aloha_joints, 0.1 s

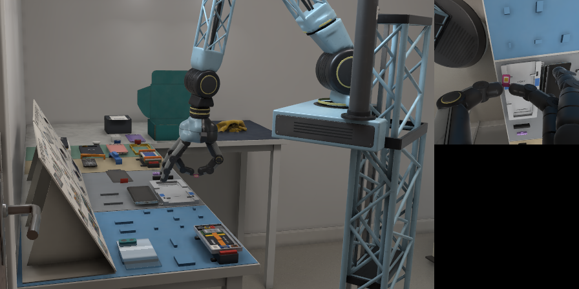R joints -40 32 0 138 -21 9 22, 400 271 895, 6 -2 -100, 77 64 4, 9, tips 0 -19 158, 30 95 176, 0 14 161, -30 94 176. Torso joints 574. Base. Camera -504 1652 1336, 50 -84 -21, -85 -52 3
[-0.700, 0.552, 0.007, 2.408, -0.372, 0.155, 0.383, 0.06, 0.000, -0.019, 0.158, 0.030, 0.095, 0.176, 0.000, 0.014, 0.161, -0.030, 0.094, 0.176, 0.574, 0.000, 0.000, 0.000]

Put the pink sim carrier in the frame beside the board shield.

[-0.838, 0.541, -0.024, 2.447, -0.276, 0.156, 0.618, 0.00, 0.000, -0.010, 0.153, 0.030, 0.096, 0.176, 0.000, 0.001, 0.154, -0.030, 0.095, 0.176, 0.574, 0.000, 0.000, 0.000]
